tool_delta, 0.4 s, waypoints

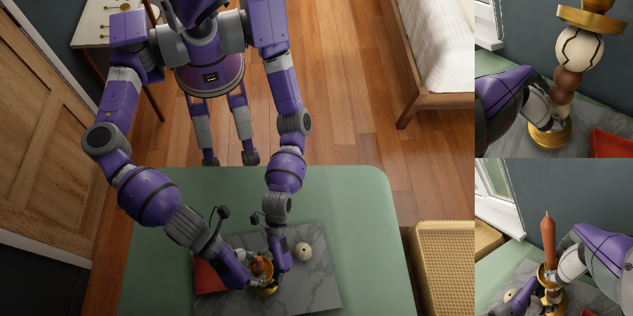R -22 788 119, 54 83 17, 30 1 -96, 11, tips 15 29 124, 16 66 125, 6 44 64, -10 42 57. L -15 966 122, -55 70 -45, -63 0 77, 29, tips 16 -17 125, 16 -77 125, 7 -45 63, -10 -43 56. Base. Camera 1828, -8 88 47, 100 9 0

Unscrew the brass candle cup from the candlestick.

R500501500506501490489t500512497i501488497m500501499r500501499 L496501504500499500485t499473494i502526494m500500500r500500500 B500500500
